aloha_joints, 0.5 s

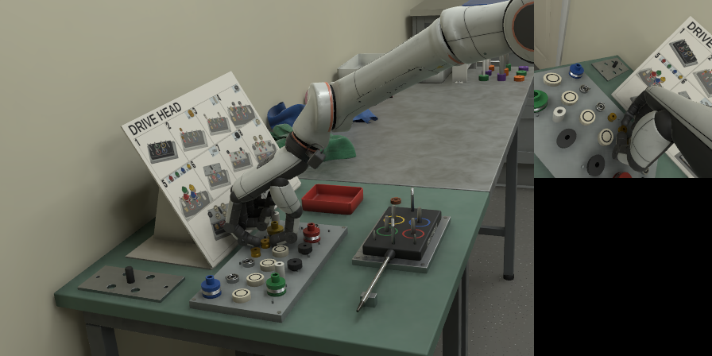R joints 36 24 94 25 40 -68, 648 -316 12, 0 -1 -100, 100 -5 0, 4, tips 24 48 155, 26 84 156, 9 61 105, -14 57 94, -30 56 85. Torso joints 357. Base. Camera 444 875 599, 15 -93 -35, -99 -12 -9
[0.626, 0.419, 1.647, 0.430, 0.695, -1.190, 0.03, 0.024, 0.048, 0.155, 0.026, 0.084, 0.156, 0.009, 0.061, 0.105, -0.014, 0.057, 0.094, -0.030, 0.056, 0.085, 0.357, 0.000, 0.000, 0.000]

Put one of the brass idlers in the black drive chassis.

[0.626, 0.418, 1.647, 0.428, 0.696, -1.189, 0.00, 0.025, 0.055, 0.151, 0.026, 0.077, 0.153, 0.009, 0.061, 0.099, -0.014, 0.057, 0.089, -0.029, 0.056, 0.080, 0.357, 0.000, 0.000, 0.000]
